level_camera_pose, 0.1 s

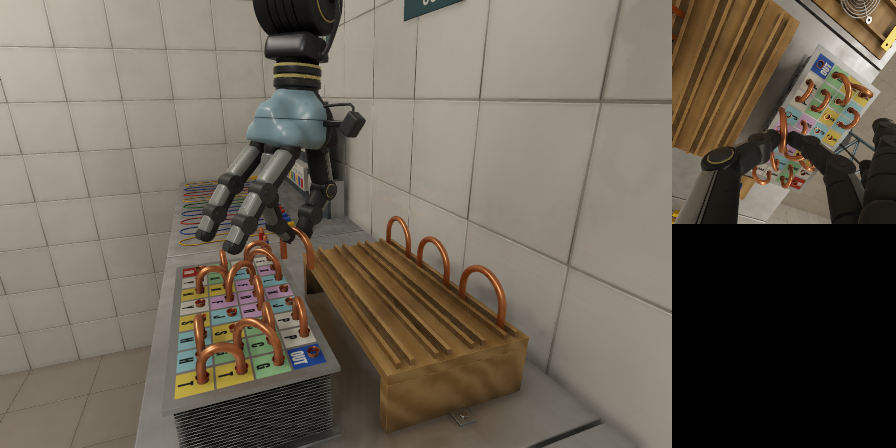R -59 170 493, -6 100 -8, -67 -10 -73, 6, tips 0 -17 176, 30 116 164, 0 13 178, -30 115 164. Camera 382, -1 32 95, 100 2 0
R485543373494600492433490427006t500500500i500500500m500500500r500500500

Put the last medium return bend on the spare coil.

R475542366494599492443490418000t500502499i500500499m500497499
